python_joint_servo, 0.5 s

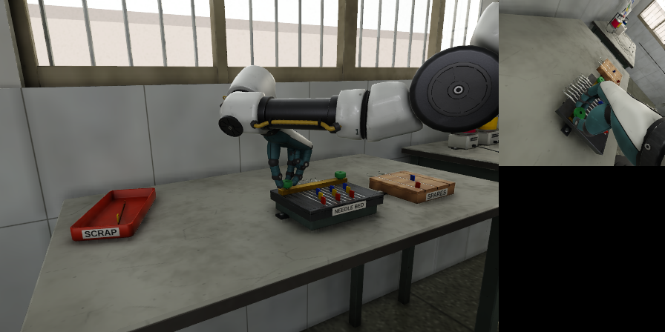R joints 32 -3 60 -38 -103 107, 496 -310 76, 1 0 -100, -34 -94 0, 19, tips 15 29 124, 24 62 125, 6 65 125, -10 43 56, -22 42 51. Torso joints 435. Base. Camera 238 292 267, 49 -84 -23, -87 -49 -4
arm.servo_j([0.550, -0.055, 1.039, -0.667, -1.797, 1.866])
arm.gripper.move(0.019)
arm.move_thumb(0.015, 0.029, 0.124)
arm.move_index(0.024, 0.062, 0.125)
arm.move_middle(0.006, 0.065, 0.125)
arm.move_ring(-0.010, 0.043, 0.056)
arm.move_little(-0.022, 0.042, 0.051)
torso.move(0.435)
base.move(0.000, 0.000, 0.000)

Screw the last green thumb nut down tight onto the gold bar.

arm.servo_j([0.435, -0.059, 1.216, -0.705, -1.658, 1.567])
arm.gripper.move(0.030)
arm.move_thumb(0.015, 0.024, 0.124)
arm.move_index(0.024, 0.068, 0.125)
arm.move_middle(0.007, 0.070, 0.125)
arm.move_ring(-0.010, 0.043, 0.057)
arm.move_little(-0.022, 0.041, 0.051)
